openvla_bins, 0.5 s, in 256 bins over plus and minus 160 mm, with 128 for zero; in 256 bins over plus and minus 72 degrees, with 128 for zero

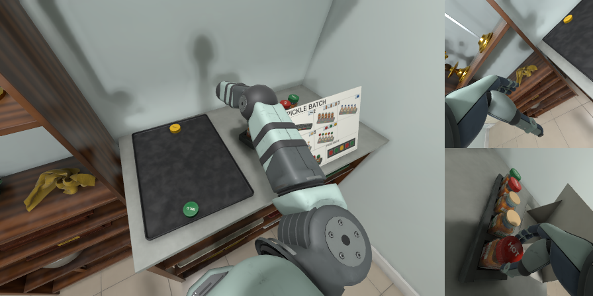R 158 -116 799, 0 67 74, 98 -15 13, 53, tips 12 5 104, 20 71 105, 5 69 105, -8 34 47. L -382 185 261, 0 66 75, 62 59 -51, 81, tips 13 10 103, 18 -89 104, 3 -89 105, -11 -90 102. Base. Head -39 49. Camera 640, 0 -66 -75

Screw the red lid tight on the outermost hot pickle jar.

129 125 129 129 90 85 214 128 122 128 128 134 128 128 135 128 128 128 133 128 128 128 128 128 128 255 128 128 128 128 128 128 128 128 128 128 128 128 128 128 128 128 128
